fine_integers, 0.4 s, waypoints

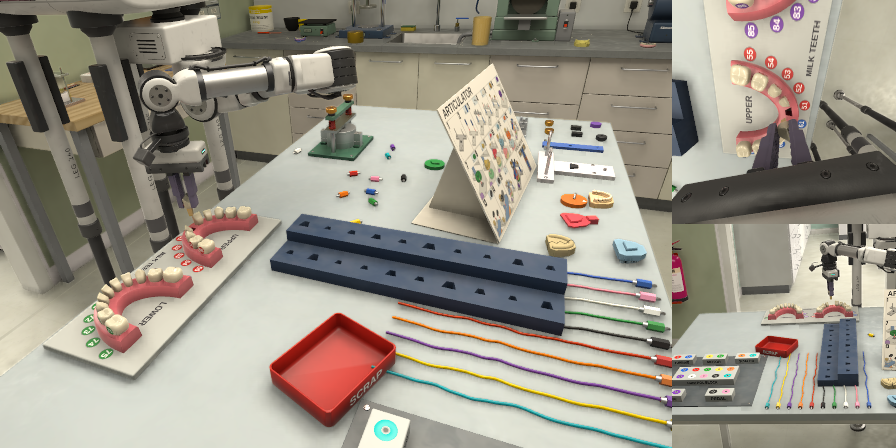R 371 -292 109, 1 1 -100, -95 -31 -1, 15. Base. Camera 973 -930 531, -34 79 -52, 93 37 -5
37051,-29223,10900,-25348,18305,-77,1473,0,0,0

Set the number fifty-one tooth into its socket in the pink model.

36245,-29197,10301,-24695,19180,-85,0,5,-8,1
